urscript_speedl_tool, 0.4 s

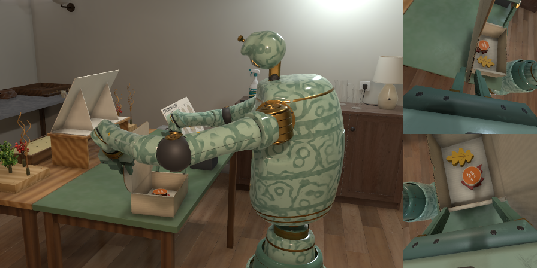R -115 557 1536, -8 89 -45, -98 0 18, 99. L -248 468 1279, 13 77 63, 98 -1 -20, 22. Base. Camera 646, 0 25 97, 100 -2 0

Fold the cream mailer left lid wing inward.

speedl(in_tool([0.000, 0.000, 0.000, 0.00, 0.00, 0.00]), a=5) # right
rq_move(24) # right
speedl(in_tool([-0.001, -0.001, 0.018, 0.01, 0.00, -0.01]), a=5) # left
rq_move(255) # left
set_base([0.000, 0.000, 0.000])
